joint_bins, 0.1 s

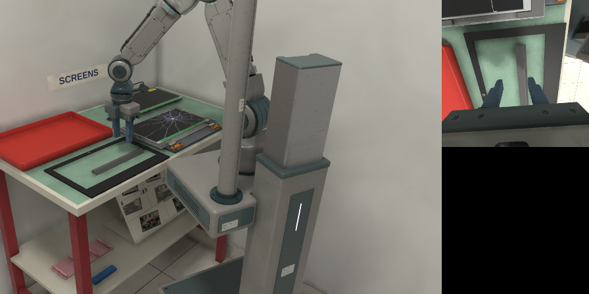R joints -23 21 30 125 -16 38 131, 320 299 76, 0 1 -100, -92 -40 0, 46. Torso joints 458. Base. Camera -849 685 669, 75 -49 -45, -51 -86 8

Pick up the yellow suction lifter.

135 134 127 118 126 133 120 106 128 128 128 128
